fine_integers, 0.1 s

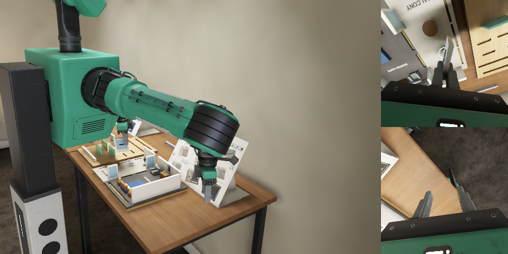R 321 -422 154, 0 0 -100, -61 -79 0, 52. L 363 172 158, 15 5 -99, 61 78 13, 7. Base. Camera -410 -1091 757, 65 68 -33, 73 -68 3
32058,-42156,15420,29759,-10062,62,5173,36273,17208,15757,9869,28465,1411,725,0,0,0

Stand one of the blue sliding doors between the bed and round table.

32063,-42168,15406,29761,-10064,60,5173,34835,13706,15694,7567,29005,1806,26,4,-1,-5
